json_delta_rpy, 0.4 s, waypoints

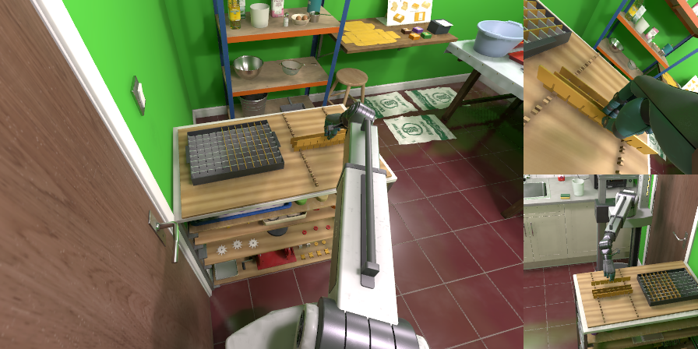R 756 -246 977, 7 0 -100, 100 6 7, 0, tips 15 41 122, 23 54 121, 7 54 123, -8 28 66, -17 31 58. Base. Head -10 50. Camera 30 157 1673, 63 -11 -77, -17 -99 0

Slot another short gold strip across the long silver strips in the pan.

{"arm": {"position": {"x": 0.3, "y": 2.0, "z": 6.0}, "rotation": {"roll": 0.0, "pitch": 0.0, "yaw": 0.5}, "thumb": {"thumb_x": 1.8, "thumb_y": 15.3, "thumb_z": -6.8}, "index": {"index_x": -1.5, "index_y": -7.3, "index_z": -2.7}, "middle": {"middle_x": -1.3, "middle_y": -8.4, "middle_z": -4.3}, "ring": {"ring_x": 0.0, "ring_y": 0.0, "ring_z": -3.0}, "little": {"little_x": 0.6, "little_y": 0.0, "little_z": 0.0}}, "base": {"forward": -0.3, "left": 0.4, "turn_left": 0.0}}
